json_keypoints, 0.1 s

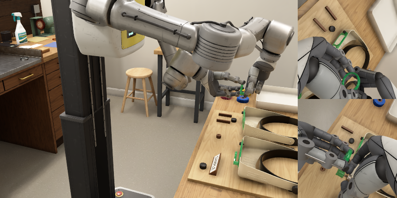R 548 13 1052, -23 -53 -82, -10 85 -52, 6, tips 17 35 122, 18 67 124, 7 47 79, -11 43 71. L 522 43 1073, 100 7 -6, 8 -48 87, 29, tips 14 -24 134, 27 -70 135, 7 -70 135, -11 -47 60. Base. Camera 571 -1009 1466, -33 85 -40, 93 36 0
{"right": {"points": [575.8, 76.2, 1149.5, 549.4, 1.8, 1058.3, 546.8, 23.7, 1044.8], "thumb": [17.1, 34.7, 122.1], "index": [18.3, 67.0, 123.9], "middle": [7.0, 46.6, 79.3], "ring": [-10.7, 43.5, 70.8]}, "left": {"points": [402.5, 34.8, 1079.7, 524.0, 30.8, 1094.3, 520.0, 54.4, 1051.6], "thumb": [14.3, -24.4, 133.8], "index": [26.9, -69.6, 134.8], "middle": [7.0, -69.7, 135.2], "ring": [-10.7, -46.6, 60.5]}, "base": [0.0, 0.0, 0.000]}

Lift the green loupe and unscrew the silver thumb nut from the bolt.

{"right": {"points": [573.3, 80.1, 1148.6, 547.8, 3.8, 1059.0, 545.7, 20.6, 1047.6], "thumb": [18.0, 39.4, 122.1], "index": [19.3, 61.6, 123.1], "middle": [6.2, 47.4, 80.5], "ring": [-10.7, 43.6, 71.7]}, "left": {"points": [399.2, 30.2, 1083.2, 520.2, 29.0, 1090.1, 517.2, 48.8, 1062.7], "thumb": [12.3, -61.3, 120.8], "index": [22.6, -47.6, 125.8], "middle": [6.4, -56.5, 129.9]}}
